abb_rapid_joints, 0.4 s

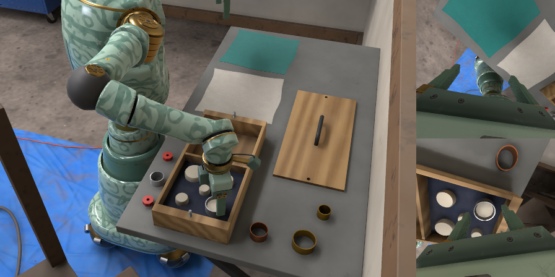R joints 72 122 -89 111 118 -78 11, 197 -604 83, 0 0 -100, -2 -100 0, 69. L joints 105 43 -83 124 141 -118 123, 383 153 209, 0 -1 -100, 1 -100 1, 110. Torso joints 314. Base. Camera 40 -1301 952, 14 72 -68, 98 -20 -1
T_ROB_R: MoveAbsJ [72.1,121.8,-88.7,111.1,117.5,-77.8,11.3], vmax, fine, tool0;
T_ROB_R: g_MoveTo 69.1;
T_ROB_L: MoveAbsJ [104.7,43.0,-83.1,124.4,140.7,-118.4,122.8], vmax, fine, tool0;
T_ROB_L: g_MoveTo 110.0;
Set_torso [313.8];
Set_base [0.0,0.0,0.0];

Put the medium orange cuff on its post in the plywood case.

T_ROB_R: MoveAbsJ [70.4,109.8,-80.1,93.2,124.1,-87.5,9.0], vmax, fine, tool0;
T_ROB_R: g_MoveTo 69.9;
T_ROB_L: MoveAbsJ [105.1,43.1,-83.0,124.5,141.0,-118.5,122.9], vmax, fine, tool0;
Set_torso [312.0];
Set_base [-0.1,0.0,0.0];
